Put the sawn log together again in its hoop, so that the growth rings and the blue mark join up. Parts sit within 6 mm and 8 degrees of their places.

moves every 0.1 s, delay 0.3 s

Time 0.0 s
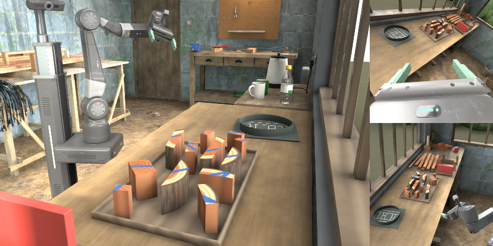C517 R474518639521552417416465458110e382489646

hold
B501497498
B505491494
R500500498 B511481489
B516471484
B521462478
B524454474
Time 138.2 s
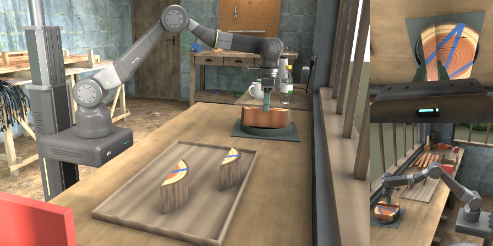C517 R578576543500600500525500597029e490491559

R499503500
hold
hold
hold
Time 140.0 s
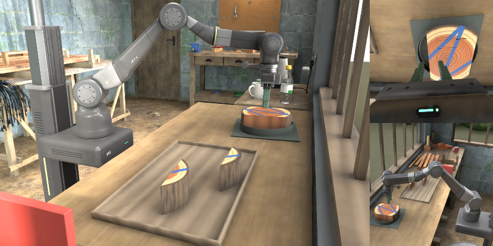C517 R577570541500600500521500598037e489489558

R469499454499484500500
R469499453500483500500
R469499453500484500500
R469499453500484500500
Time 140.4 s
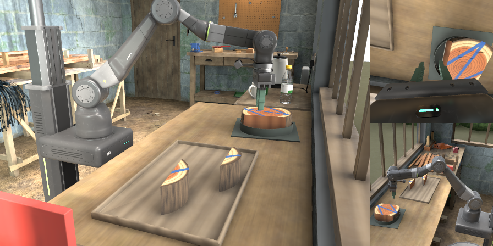C517 R567569525500600500503500600037e483483551

R469500453500484500500
R470499453500484500500
R470499453499484500500
R470499453499483500500
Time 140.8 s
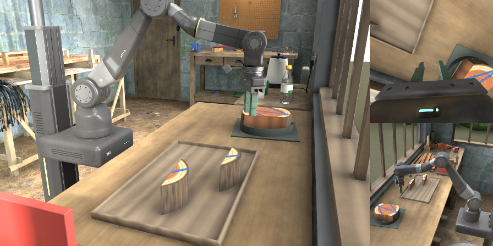C517 R552569502500600501476499597037e474477540

R469499453500483500500
R469499454500484500500
R469499454499484500500
R470499454499484500500
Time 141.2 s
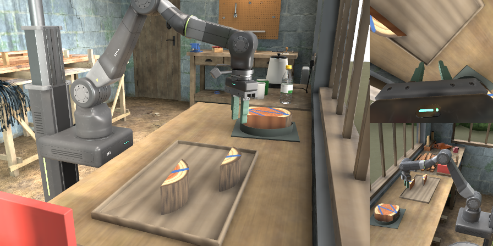C517 R540569482500600501453499588037e469475531

R470500453500484500500
R470500453500484500500
R470499454499483500500
R470499454499483500500
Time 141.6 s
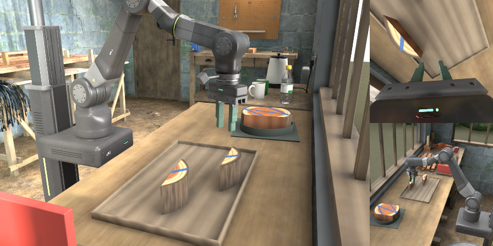C517 R529569464500600500436500577037e465475524

R470500454500484500500
R470501454500484500500
R470502455499484500500
R471502458499485500500
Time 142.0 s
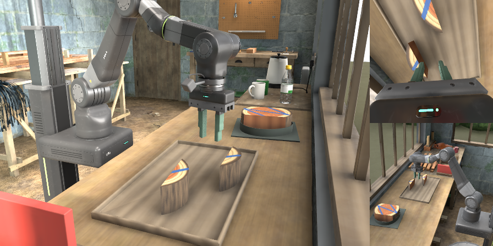C517 R516569444500600500419500558037e461478513

R475502463499487500500
R480501470500489500500
R486501479500492500500
R491500487499495500500
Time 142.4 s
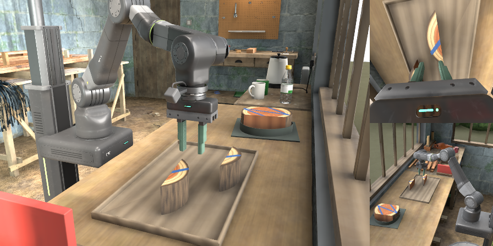C517 R504570425500600500408500539037e458483502

R495500494499497500500
hold
R499499500
hold
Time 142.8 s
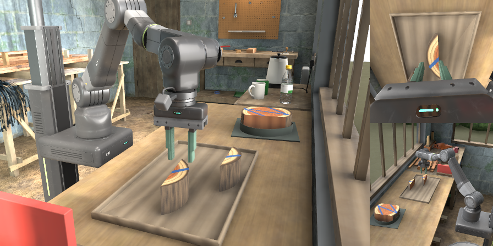C517 R498571416500600500404500528037e456487495

hold
hold
R500499502
R501499503
R501499503
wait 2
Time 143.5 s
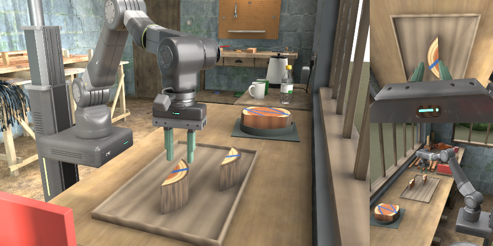C517 R498571415500600500404500528037e456487495

R498505502500500500520
R498512502
R498515501
R498514501
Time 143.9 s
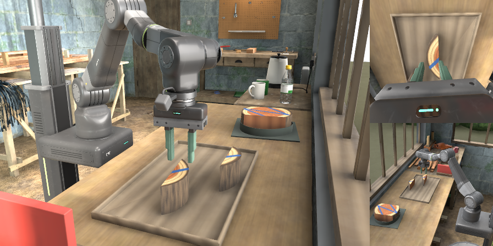C517 R499571416500600500404500528037e456487495

R498512501
R499510502
R499507502
R500504501
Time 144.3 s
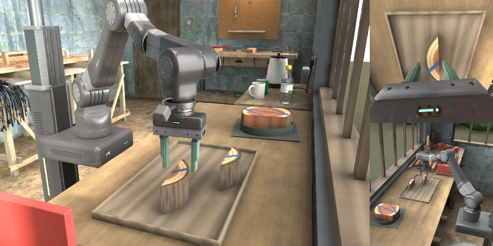C517 R498578416500600500404500528057e457489494

hold
hold
hold
R499499502500500500460
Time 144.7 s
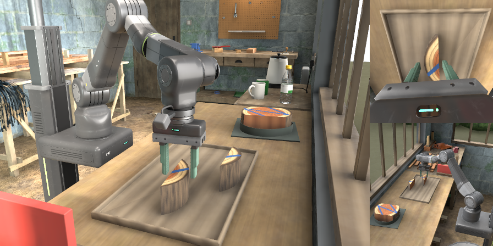C517 R498580416500600500404500528057e457489493

R499499501500500500460
R499499501500500500460
hold
R500499502500500500460
hold
R500494501
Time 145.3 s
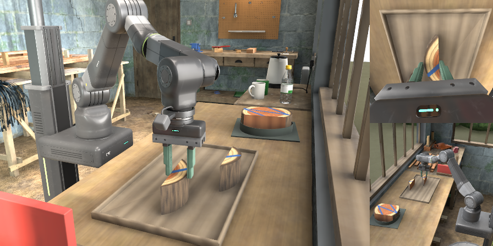C517 R498581416500600500404500528038e457490493

R499485501
R499472501
R499460501
R502456504499501500500
R504458509500503500500
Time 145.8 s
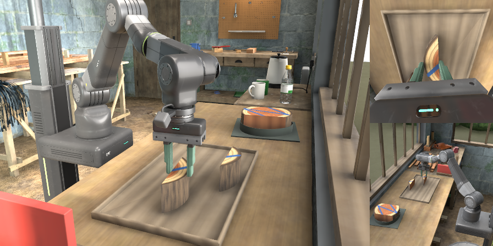C517 R498578416500600500404500528038e457489494

R510465518500506500500
R517474527500510500500
R523484537500513500500
R527491545500516500500
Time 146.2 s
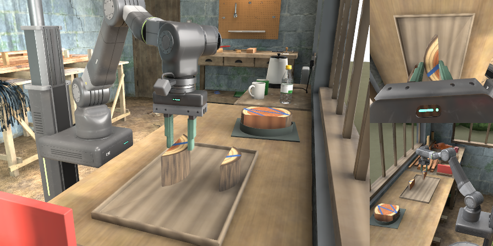C517 R499560418500600500405500531038e455483499

R529495548500517500500
R530497549500518500500
R530499549500518500500
R530499549500517500500
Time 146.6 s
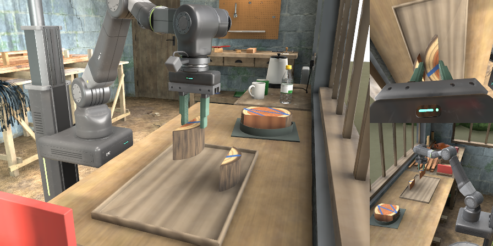C517 R508554432500600500412500547038e456478507

R530499549500517500500
R530498549500518500500
R530498548500518500500
R530499548500518500500
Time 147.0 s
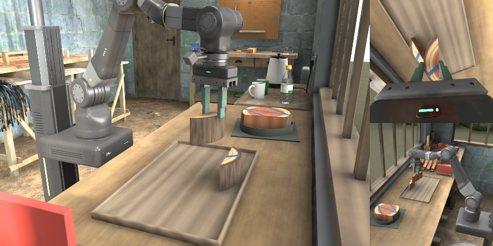C517 R521554453500600500427500568038e459474519

R530499548500518499500
R529498548500517499500
R529498548500517500500
R530499548500518500500
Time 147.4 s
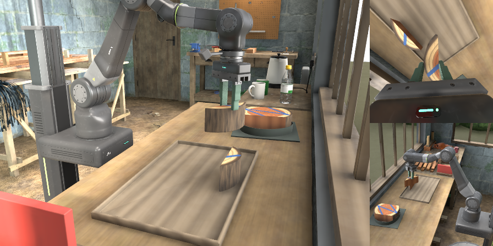C517 R534554473499600499447500585038e463472529

R530499548500518500500
R529499548500518499500
R529501548500518499500
R529504548501517500500
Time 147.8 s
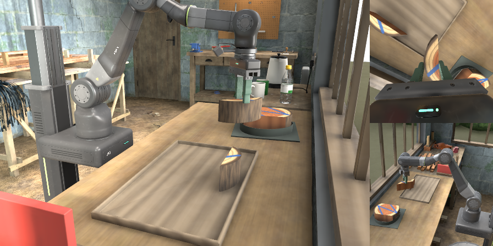C517 R549554496499600499475501597038e470474540

R529507547501517500500
R528507544500517499500
R524506539500514499500
R519504532500511500500
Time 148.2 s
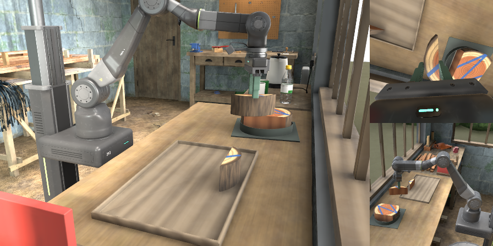C517 R560555514499600499497501600038e475477546

R514504523500509500500
R508503514500506499500
R503501507500503499500
R500499502
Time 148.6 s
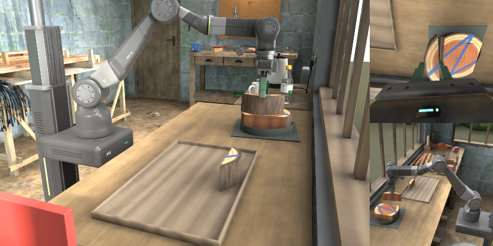C517 R571558531499600499518501598038e482483554

hold
hold
hold
hold
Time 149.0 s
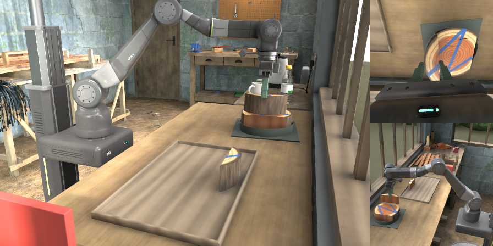C517 R573559535500600499524501597038e484484556

hold
R498499498
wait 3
R499503499
R499508499
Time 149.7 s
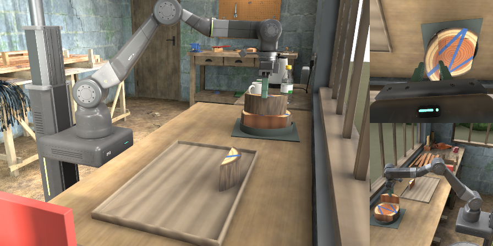C517 R573560535500600499524501597038e484484555

R499514499
R499517500
R499517501
R499515502
